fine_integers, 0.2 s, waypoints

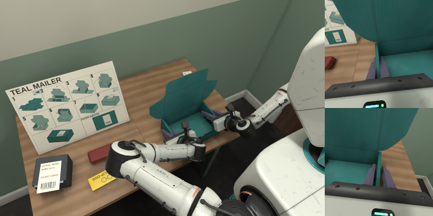R 522 -98 36, 83 3 -55, 3 -100 -1, 24. L 515 135 28, 80 4 -59, 5 -100 0, 9. Base. Camera 44 428 890, 54 -31 -78, -45 -89 4
52181,-9787,3616,-27516,-375,-14753,2442,51513,13526,2798,-27834,-722,-14049,904,0,0,0

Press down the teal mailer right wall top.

52339,-9776,3504,-27539,-375,-14718,2442,51487,13742,1065,-27324,-819,-14867,2404,8,5,1
